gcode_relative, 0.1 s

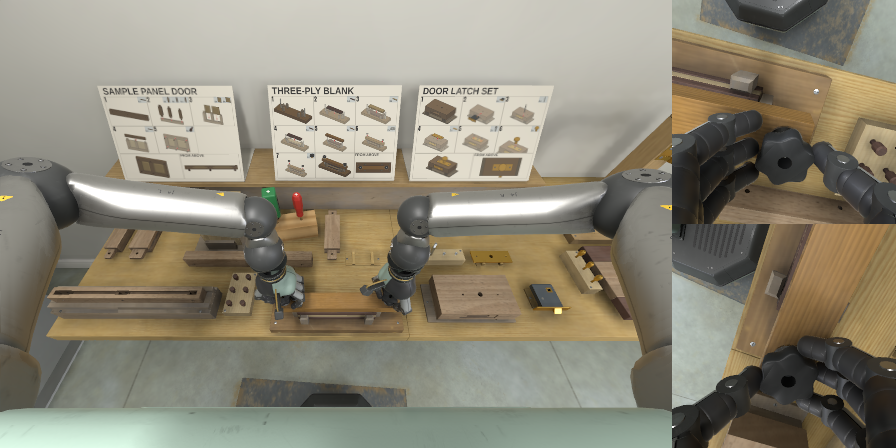R 409 -146 952, 0 -1 -100, 90 44 -1, 36, tips 0 -24 144, 23 19 145, 0 29 147, -23 16 144. L 407 138 954, 1 0 -100, -15 99 0, 39, tips 0 30 145, 23 -25 146, 0 -27 147, -23 -26 146. Base. Head 0 52. Camera 130 0 1626, 61 0 -79, 0 -100 0

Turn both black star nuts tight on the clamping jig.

T1 G91 G1 X0.0 Y0.0 Z0.0 A0.0 B0.0 C0.0 S20.7
T2 G91 G1 X0.3 Y-0.2 Z-0.8 A-0.3 B-0.1 C-11.3 S21.2
T2 M100 (thumb) 0.0 -5.5 -3.0
T2 M100 (index) 0.0 3.3 -1.2
T2 M100 (middle) 0.0 2.8 -1.3
T2 M100 (ring) 0.0 3.3 -1.2
